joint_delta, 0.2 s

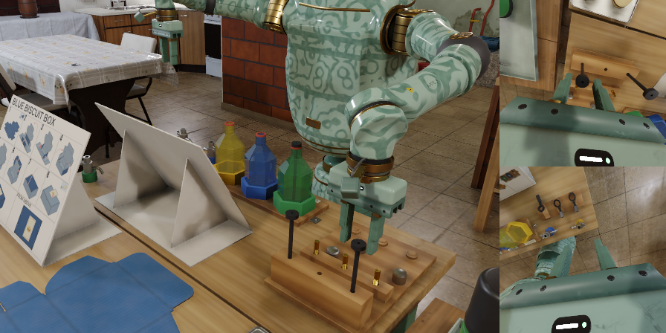R joints 121 80 -100 114 142 -124 76, 397 -409 308, 0 0 -100, 1 -100 0, 43. L joints 99 52 -104 53 127 -95 36, 568 500 176, 1 0 -100, 13 -99 0, 39. Torso joints 317. Base. Camera 1096 867 590, -57 -71 -42, -78 63 1

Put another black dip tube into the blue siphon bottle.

L501502500502500499501461 B500500500
